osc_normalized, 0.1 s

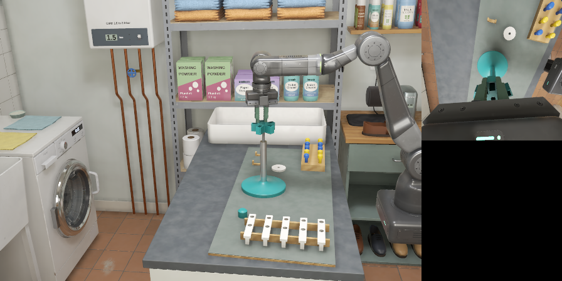R 616 -67 262, 0 0 -100, -97 -23 0, 18. Base. Camera 544 1570 819, 15 -92 -36, -99 -14 -4

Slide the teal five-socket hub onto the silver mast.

[0.001, 0.002, -0.013, 0.000, 0.000, 0.000, 1.00, 0.000, 0.000, 0.000]
